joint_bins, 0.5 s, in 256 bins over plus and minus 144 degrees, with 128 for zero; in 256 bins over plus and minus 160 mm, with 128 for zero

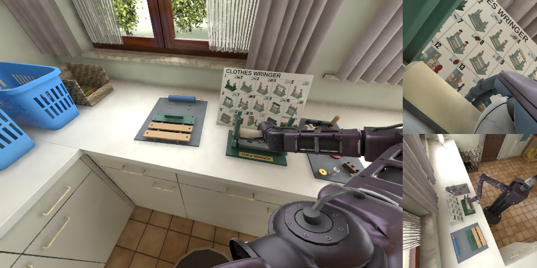R joints 50 97 -83 120 8 -57 107, 397 -486 88, 26 -22 -94, 71 -62 34, 52, tips 13 6 105, 20 71 105, 5 71 106, -8 34 51, -18 34 46. Torso joints 776. Base. Head -28 46. Camera 121 -41 564, 61 -32 -72, -47 -88 0

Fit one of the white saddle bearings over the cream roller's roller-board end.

132 134 137 132 142 126 116 161 128 128 128 128 128 128 128 128 127 128 128 131 128 127 131 128 128 128 128 128 128
